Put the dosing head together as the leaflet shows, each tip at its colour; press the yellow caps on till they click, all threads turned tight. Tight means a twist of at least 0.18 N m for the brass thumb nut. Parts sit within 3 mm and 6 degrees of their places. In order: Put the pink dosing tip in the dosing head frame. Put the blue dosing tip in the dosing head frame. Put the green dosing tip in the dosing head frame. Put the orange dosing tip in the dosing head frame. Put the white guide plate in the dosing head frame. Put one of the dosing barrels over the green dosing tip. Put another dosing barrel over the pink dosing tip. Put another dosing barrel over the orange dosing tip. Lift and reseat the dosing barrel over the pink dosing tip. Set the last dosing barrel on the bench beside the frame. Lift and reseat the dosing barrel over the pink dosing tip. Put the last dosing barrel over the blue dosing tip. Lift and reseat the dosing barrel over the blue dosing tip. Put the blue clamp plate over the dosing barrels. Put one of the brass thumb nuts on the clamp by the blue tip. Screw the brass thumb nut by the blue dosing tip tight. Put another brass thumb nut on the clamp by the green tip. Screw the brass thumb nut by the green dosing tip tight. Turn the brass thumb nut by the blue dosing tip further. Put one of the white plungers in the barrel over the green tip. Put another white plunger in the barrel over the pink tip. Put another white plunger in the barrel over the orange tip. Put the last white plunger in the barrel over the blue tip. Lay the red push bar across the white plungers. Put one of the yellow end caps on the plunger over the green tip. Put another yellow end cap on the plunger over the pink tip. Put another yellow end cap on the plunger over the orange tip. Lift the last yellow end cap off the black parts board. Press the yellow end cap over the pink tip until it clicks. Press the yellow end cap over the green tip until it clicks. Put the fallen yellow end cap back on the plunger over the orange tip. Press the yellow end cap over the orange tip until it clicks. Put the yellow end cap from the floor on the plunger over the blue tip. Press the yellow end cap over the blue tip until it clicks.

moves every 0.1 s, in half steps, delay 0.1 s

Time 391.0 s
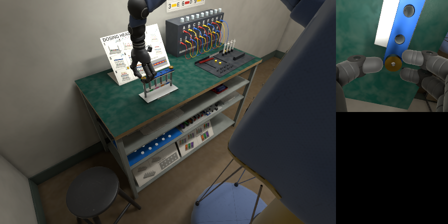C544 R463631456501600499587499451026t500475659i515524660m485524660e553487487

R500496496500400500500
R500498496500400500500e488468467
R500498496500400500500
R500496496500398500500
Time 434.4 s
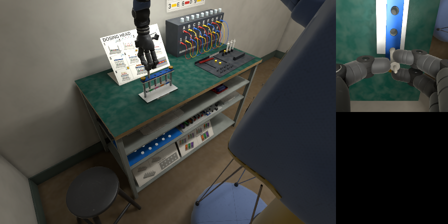C544 R470619463503600498561496421000t500487658i515510660m485510660e564496500

R500534498
R500522498e494514502
R500512496
R500504496
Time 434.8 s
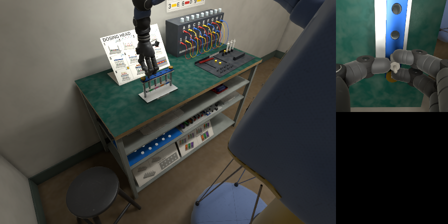C544 R470626463503600497561496421000t500487658i515510660m485510660e563499501

hold
R500498498
hold
hold
Rt500500499i500500499m500500499
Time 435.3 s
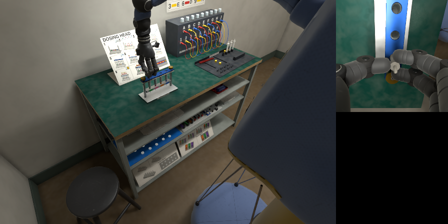C544 R470627463503600497561496421001t500487658i515510660m485510660e563499501

R500496498t500496500i500506500m500506500
R500494498t500493500i500509500m500509500
R500490496t500493501i500509501m500509501
R500474496
R504456500i500502500m500502500
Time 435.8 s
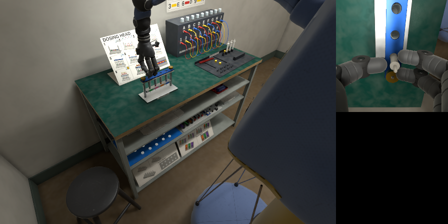C544 R470624463503600497561496421017t500480659i515519660m485519660e563498501

R519442515
R536440532
R557458553e567474528
R572480568e580484536
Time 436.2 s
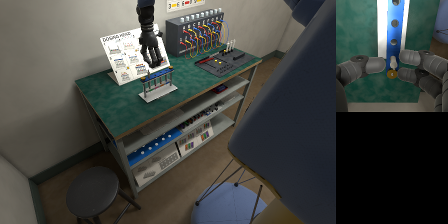C544 R478613470502600498561497421018t500479659i515519660m485519660e575491504

R576492572e584496539
R578496572500498500500e584500537
R576496570e582502533
R578500570e582504531
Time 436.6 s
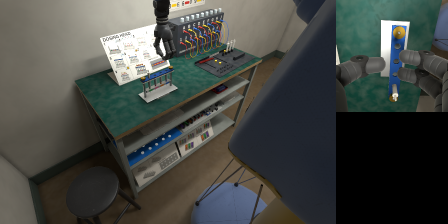C544 R495612487501600497561497421018t500479659i515519660m485519660e594490512

R578502572
R578500572
R578502572502500500500
R576504570e577508516
